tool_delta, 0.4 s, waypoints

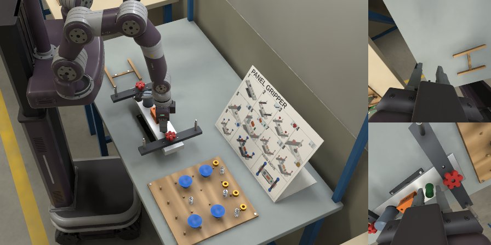R -75 1349 1196, 0 100 0, 1 0 -100, 31. L -234 1281 1811, 0 100 0, -12 0 -99, 37. Base. Camera 1448, 0 74 67, 100 0 0

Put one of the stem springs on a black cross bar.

R501501488500500500500 L500500500 B500500500
